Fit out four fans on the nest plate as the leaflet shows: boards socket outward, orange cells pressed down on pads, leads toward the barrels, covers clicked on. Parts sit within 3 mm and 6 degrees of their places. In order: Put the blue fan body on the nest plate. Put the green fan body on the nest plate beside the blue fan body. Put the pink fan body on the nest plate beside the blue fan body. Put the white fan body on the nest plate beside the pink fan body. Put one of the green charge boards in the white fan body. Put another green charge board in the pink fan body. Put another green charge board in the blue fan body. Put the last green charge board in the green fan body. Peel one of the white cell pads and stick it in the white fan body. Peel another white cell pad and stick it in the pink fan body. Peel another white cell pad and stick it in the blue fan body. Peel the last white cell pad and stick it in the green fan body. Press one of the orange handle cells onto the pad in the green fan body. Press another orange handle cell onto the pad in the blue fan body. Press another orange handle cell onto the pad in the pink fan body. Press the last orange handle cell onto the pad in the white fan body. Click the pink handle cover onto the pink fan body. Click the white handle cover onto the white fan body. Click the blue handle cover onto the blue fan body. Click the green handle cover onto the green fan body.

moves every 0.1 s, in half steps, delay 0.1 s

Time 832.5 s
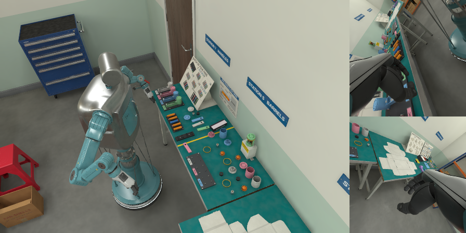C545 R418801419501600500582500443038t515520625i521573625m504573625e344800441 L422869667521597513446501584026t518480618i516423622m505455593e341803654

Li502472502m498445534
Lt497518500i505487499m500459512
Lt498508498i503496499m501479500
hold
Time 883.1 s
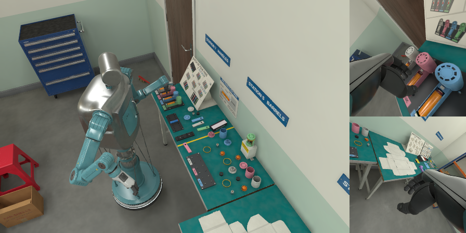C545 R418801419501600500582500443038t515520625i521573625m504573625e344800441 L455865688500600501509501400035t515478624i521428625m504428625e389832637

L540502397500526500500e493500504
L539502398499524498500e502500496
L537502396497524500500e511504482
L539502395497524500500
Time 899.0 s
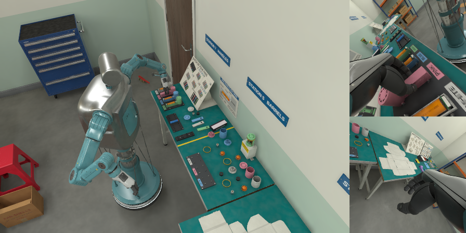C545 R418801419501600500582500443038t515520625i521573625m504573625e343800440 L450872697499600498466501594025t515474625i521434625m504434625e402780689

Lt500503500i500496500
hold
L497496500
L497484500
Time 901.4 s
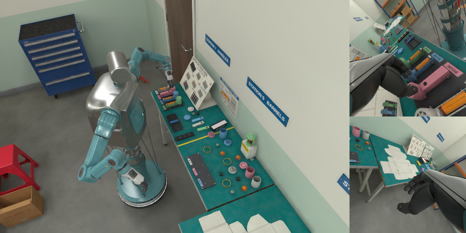C545 R435801425501600500582500443038t515520625i521573625m504573625e360800446 L467856703499600498466501594034t515478625i521429625m504429625e412769698

B524513500
hold
hold
hold
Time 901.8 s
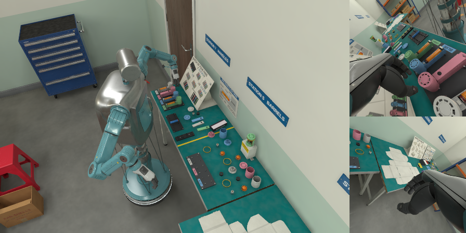C545 R442801427500600500582500443038t515520625i521573625m504573625e367800448 L474856705499600498466501594034t515478625i521429625m504429625e419769700

hold
hold
hold
hold
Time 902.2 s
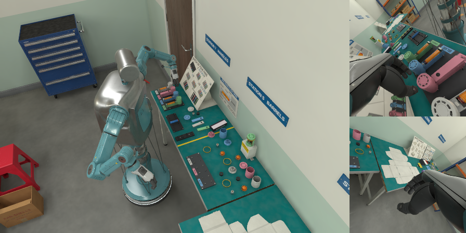C545 R441801427501600500582500443038t515520625i521573625m504573625e366800448 L473856705499600498466501594034t515478625i521429625m504429625e419769700

hold
hold
hold
L502500496t500498500i500501500
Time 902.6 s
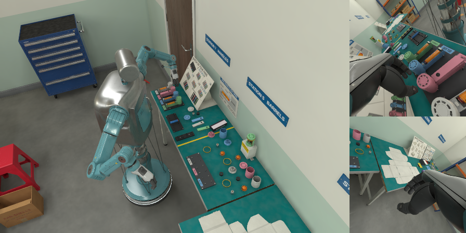C545 R441801427501600500582500443038t515520625i521573625m504573625e366800448 L473856705499600498466501594034t515478625i521429625m504429625e419769700

L509500477t500496499i500502500
L519504455t500491498i500504499m500502499e492510499
L529506430500498500500t500498500i500501500m500501500e485520497
L538506412t500495500i500503500m500502500e489524496
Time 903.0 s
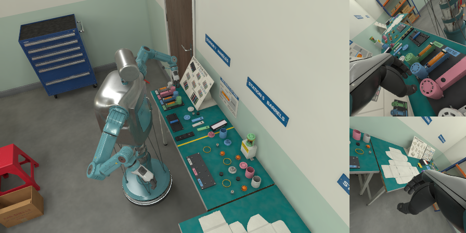C545 R441801427501600500582500443038t515520625i521573625m504573625e366800448 L476857698499600499466501594027t515473623i521431625m504430625e418770700

L541506401500498500500t500504501i500499501m500501501e499524496
L543506400500498500500i500499500e512522495
L543506400
L542506402500498497500
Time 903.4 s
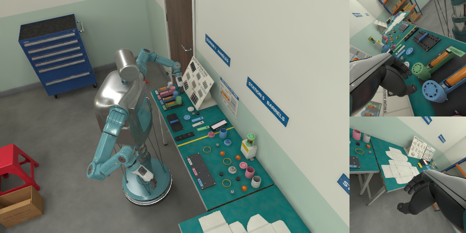C545 R441801427501600500582500443038t515520625i521573625m504573625e366800448 L486858675499600499464500593029t515475624i521431625m504431626e420774699

L534504417
L527502437499498498500e537496494
L522504446e515526493
L526506438e505554488
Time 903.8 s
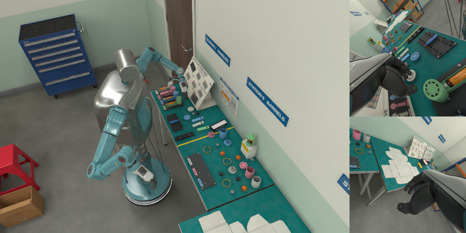C545 R441801427501600500582500443038t515520625i521573625m504573625e366800448 L492859659500600499463500593030t515476624i521430625m504431626e428774698

L536506419500498500500
L542506402
L544506398
L543506400499498498500
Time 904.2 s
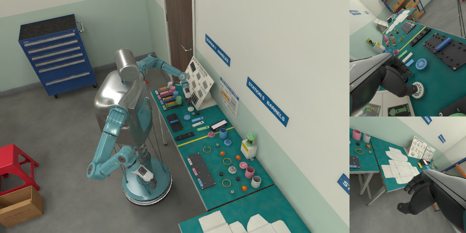C545 R441801427501600500582500443038t515520625i521573625m504573625e366800448 L499861643499600500462500593030t515476624i521430625m504431626e431785694

L544504401500496497500
L543506400
L543510400500498500500
L541518404500496500500
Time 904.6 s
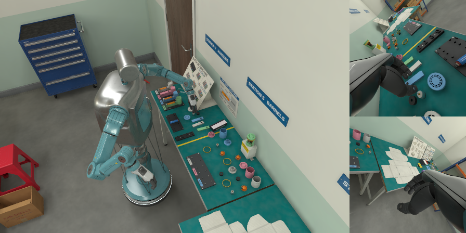C545 R441801427501600500582500443038t515520625i521573625m504573625e366800448 L510863619499600500461500592030t515476624i521430625m504431626e444803679

L539526411
L529530427
L519530455
L509524479
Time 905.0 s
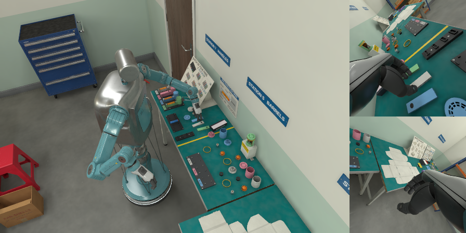C545 R441801427501600500582500443038t515520625i521573625m504573625e366800448 L516868604499600500459500591030t515476624i521430625m504431626e450810669

hold
hold
hold
L501502502
L501506502
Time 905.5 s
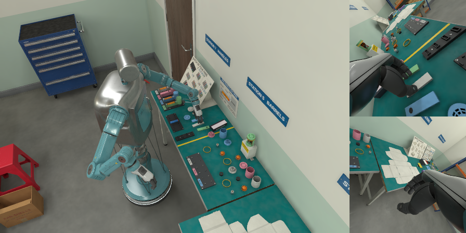C545 R441801427501600500582500443038t515520625i521573625m504573625e366800448 L517870603500600500459500591030t515476624i521430625m504431626e451812666

L500510500500498497500
L498510501
L498510501500500500500
L501510502
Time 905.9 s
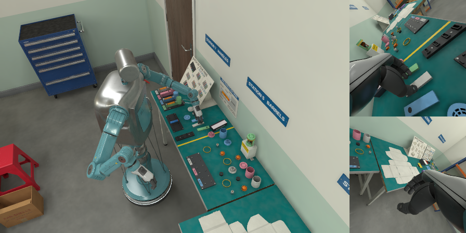C545 R441801427501600500582500443038t515520625i521573625m504573625e366800448 L517872603501600500458500591030t515476624i521430625m504431626e451812665

L502512499
L500510500
L500510500
L500510500
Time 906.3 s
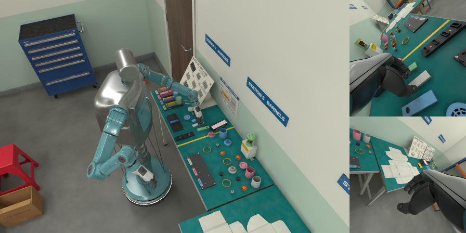C545 R441801427501600500582500443038t515520625i521573625m504573625e366800448 L517874603500600500459500591030t515476624i521430625m504431626e451813664

L500512500
L500510500
L500510500
L500510500
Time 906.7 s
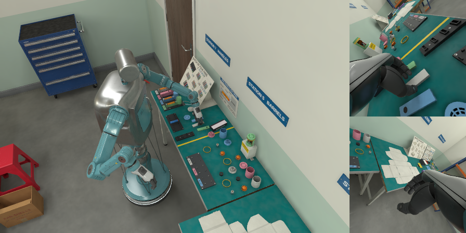C545 R441801427501600500582500443038t515520625i521573625m504573625e366800448 L517876603500600500459500591030t515476624i521430625m504431626e451814664

L500510500
L500510500
L500510500
L500510500
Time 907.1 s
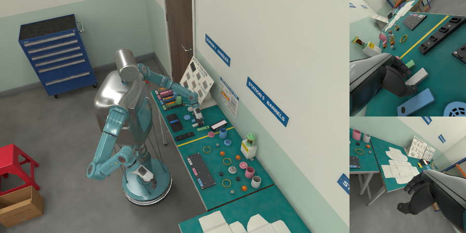C545 R441801427501600500582500443038t515520625i521573625m504573625e366800448 L517879603500600500459500591030t515476624i521430625m504431626e450814663

L500510500
hold
L500500500
hold
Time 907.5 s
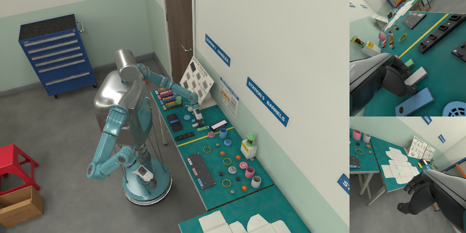C545 R441801427501600500582500443038t515520625i521573625m504573625e366800448 L517880603500600500459500591030t515476624i521430625m504431626e450815662

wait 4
Lt500498500i500501500m500502500
Lt500495500i500505500m500506500
hold
Lt500495500i500505500m500506500
Lt500499500i500505500m500501500
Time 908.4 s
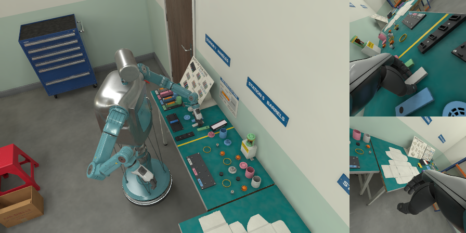C545 R441801427501600500582500443038t515520625i521573625m504573625e366800448 L517880603500600500459500591023t515473625i521434625m504435626e450815662

Li500505500
Lt501490497i500505498m500504498
Lt502477493i499511496m500508497
Lt503467487i499518492m500511495
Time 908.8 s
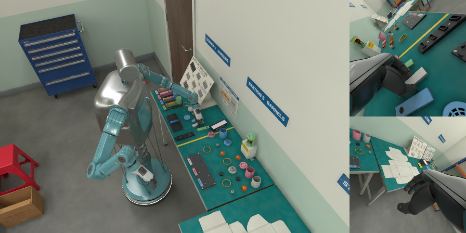C545 R441801427501600500582500443038t515520625i521573625m504573625e366800448 L517880603500600500459500591021t515473625i521437626m504436626e450815662

L500488500t503469488
L498472501i499519493m501512495
L497448508
L490428516503502500500
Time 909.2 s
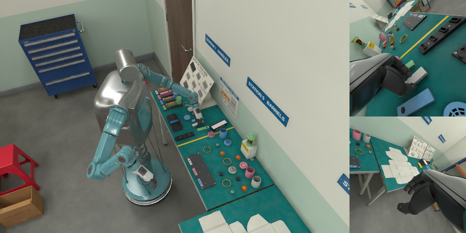C545 R441801427501600500582500443038t515520625i521573625m504573625e366800448 L517877603500600500459500591018t516471624i521437625m504437625e450814664

L475424538504502502500
L460434561505502503500
L449454579504502505500
L443472587504502505500
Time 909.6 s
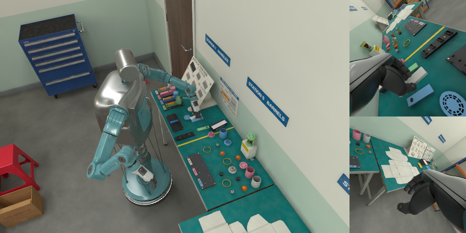C545 R441801427501600500582500443038t515520625i521573625m504573625e366800448 L510861613500600503460497592018t516470624i520437625m504437625e445803679

L438486591
L438494593503502503500
L438500593504502502500
L440502592504502502500
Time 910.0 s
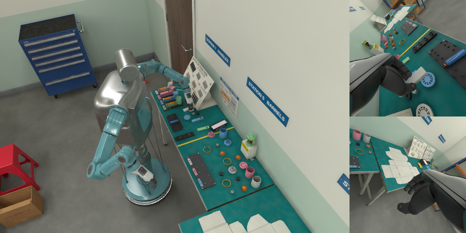C545 R441801427501600500582500443038t515520625i521573625m504573625e366800448 L497858633498600506461494592018t516470624i520437625m504437625e433786693

L440502592503502503500
L440500589503504503500
Re500500500 L441500591505502503500e521368503
L442500595505500503500
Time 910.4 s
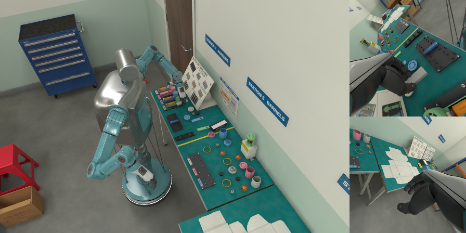C545 R441801427501600500582499443038t515520625i521573625m504573625e366800448 L484858652497600508463491593018t516470624i520437625m504437625e434757698

L440498599504500502500
L438500596504502502500
L438500593504502502500e456478507
L437502592503502503500e448488508
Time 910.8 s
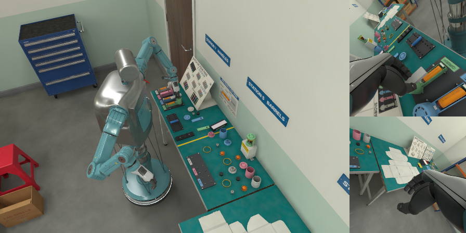C545 R441801427501600500582500443038t515520625i521573625m504573625e366800448 L471858673496599512463488592018t516470624i520437625m504437625e428747698

L435502593503502503500e453496507
L435502593504502502500e454498505
L437504592505502503500e456502504
L438508591505502503500t502470488e461514504
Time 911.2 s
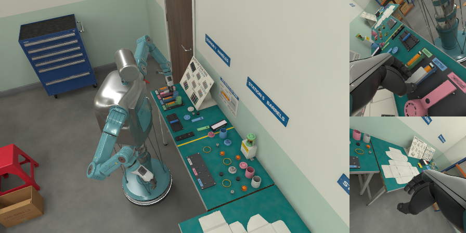C545 R441801427501600500582500443038t515520625i521573625m504573625e366800448 L457858692496599514465486592018t516470624i520437625m504437625e418747699

L440518589505502503500e467526505
L441528585505502503500e476538505
L459538562e498540504
L478544532e513538502
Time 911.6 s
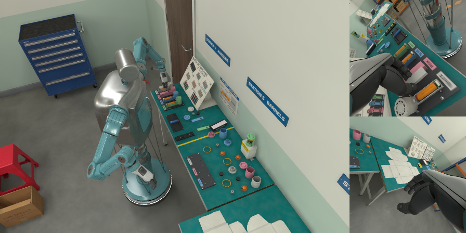C545 R441801427501600500582500443038t515520625i521573625m504573625e366800448 L446862709494598517466482592018t515470624i520437625m504437625e413752700

L492532512
hold
hold
L499500498
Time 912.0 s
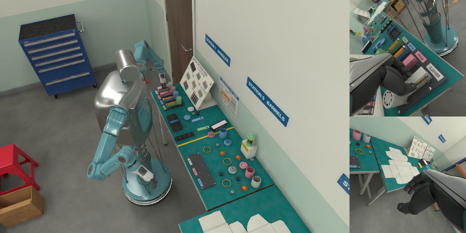C545 R441801427501600500582500443038t515520625i521573625m504573625e366800448 L443868713494598517466482592018t515470624i520437625m504437625e415757701

L500500500501500502500
L500500500e489500499
Le476508500
Le472516501
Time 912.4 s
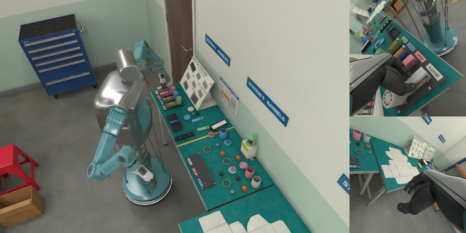C545 R441801427501600500582500443038t515520625i521573625m504573625e366800448 L443868713493598518466481592018t515470624i520437625m504437625e413758701

Le473516499
Le472514498
Le469518498
Le469522498
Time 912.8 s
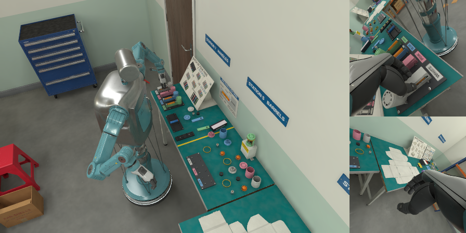C545 R441801427501600500582500443038t515520625i521573625m504573625e366800448 L443868713493598518466481592018t515470624i520437625m504437625e407762700

Re500500500 Le466528495
Le467528492
Le469532492
Le467536489
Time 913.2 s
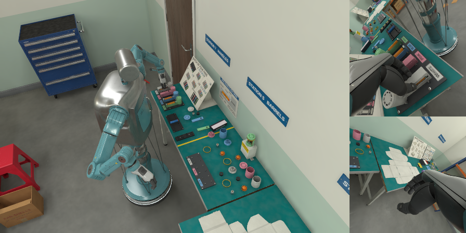C545 R441801427501600500582500443038t515520625i521573625m504573625e366800448 L443868713493598518467481592018t515470624i520437625m504437625e400768699

Le467542486
Le471542485
Le476544484
Le475548480
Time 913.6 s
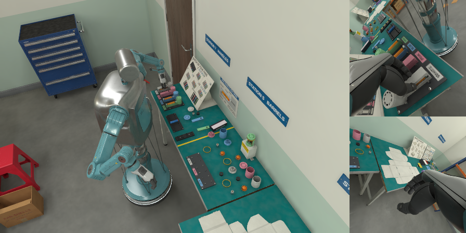C545 R441801427501600500582500443038t515520625i521573625m504573625e366800448 L443868713493598518467481592018t515470624i520437625m504437625e394777696

Le479550479
Le483550478
Le489554475
Lt501470488i500519492m500511496e492554472
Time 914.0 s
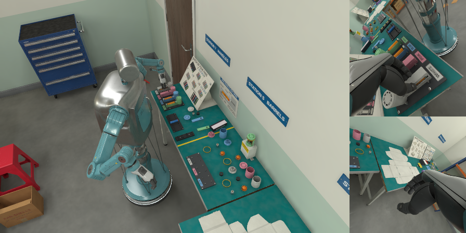C545 R441801427501600500582500443038t515520625i521573625m504573625e366800448 L443868713493598518466481592018t515470624i520437625m504437625e390785692

Le498552473
L502502499500504503500e508536485
L503504497497510508500e523512502
L504504499497512508500
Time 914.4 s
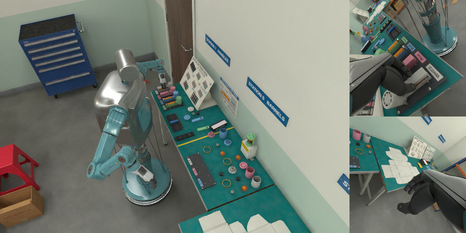C545 R441801427501600500582500443038t515520625i521573625m504573625e366800448 L443868713493598518467481593018t513470624i521438625m504436626e390796687

L503506500
L500508500
L500506500e503512495
L500504503t505470488i499518493e503512495
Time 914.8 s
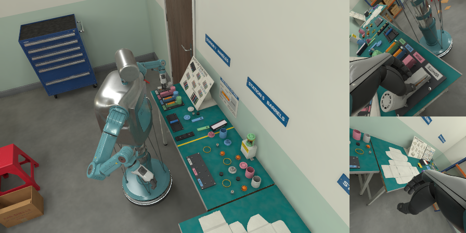C545 R441801427501600500582500443038t515520625i521573625m504573625e366800448 L443869713490598517473481594018t513470624i521438625m504436626e394796688

L498502507
L497502508493500498500
L497502508483500496500
L498502507478500493500
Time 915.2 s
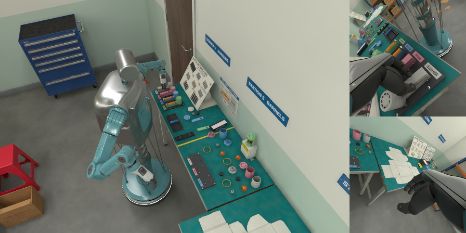C545 R441801427501600500582500443038t515520625i521573625m504573625e366800448 L443870714491599515473483595018t513470624i521438625m504436626e395797688

L498504504477500491500
L498506501482500494500
L500510500
L500500500501500502500
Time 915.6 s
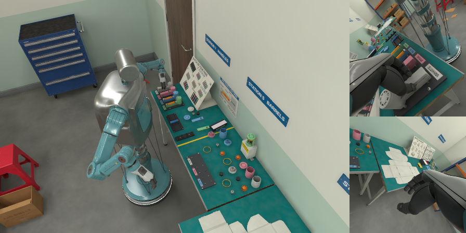C545 R441801427501600500582500443038t515520625i521573625m504573625e366800448 L443870714496600498472501596018t514471624i521438625m504437626e402798689

L498498501503500500500
Lt505470488m500512495
hold
hold
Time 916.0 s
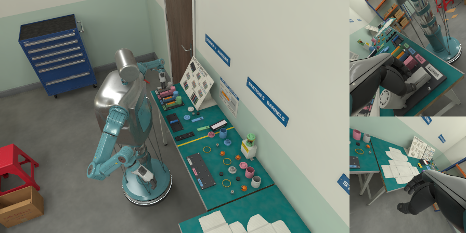C545 R441801427501600500582500443038t515520625i521573625m504573625e366800448 L443870715496600499472500596018t514471624i521438625m504437626e401798689

hold
L500494497504500502500
L500488494510500505500
L502490490519500507500
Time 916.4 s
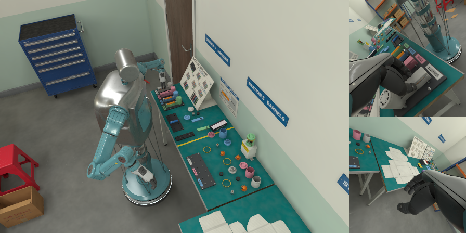C545 R441801427501600500582500443038t515520625i521573625m504573625e366800448 L443869714495600502473497596018t515471624i521437625m503437626e399797689

L504494489526500509500
L503496492521500506500
hold
hold
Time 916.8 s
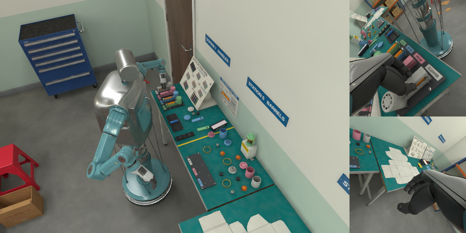C545 R441801427501600500582500443038t515520625i521573625m504573625e366800448 L443868713490598516473482595018t515471624i521437625m503437626e393796688

hold
L500502500499498498500
L498502501500498494500
L498504501502498493500
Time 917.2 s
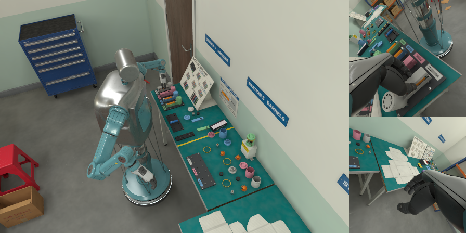C545 R441801427501600500582500443038t515520625i521573625m504573625e366800448 L443868713491598516472482594018t515471624i521437625m503437626e393796688

L500508500
L500508500
L500506500
L500504503
